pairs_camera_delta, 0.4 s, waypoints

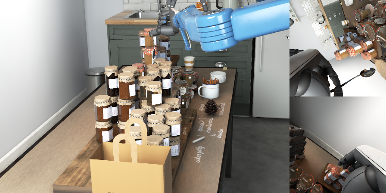R 205 -415 2067, 4 95 31, -97 -4 23, 136, tips 21 -15 175, 30 148 177, 6 149 178, -18 150 173, -40 147 146. L 30 -279 1938, -85 17 50, -45 27 -85, 0, tips 24 -54 154, 27 -75 157, 10 -62 97, -14 -59 86, -30 -57 78. Camera 728, -4 -95 -31

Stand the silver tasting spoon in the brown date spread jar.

R: position x=-1 y=+0 z=+0 | L: position x=+1 y=+6 z=+0 rotation rx=+0.2 ry=-0.2 rz=-0.8 grip=+1 thumb thumb_x=+1 thumb_y=-3 thumb_z=-1 index index_x=+1 index_y=+4 index_z=-3 middle middle_x=+0 middle_y=+0 middle_z=-4 ring ring_x=-1 ring_y=-1 ring_z=-2 little little_x=+1 little_y=-1 little_z=-2
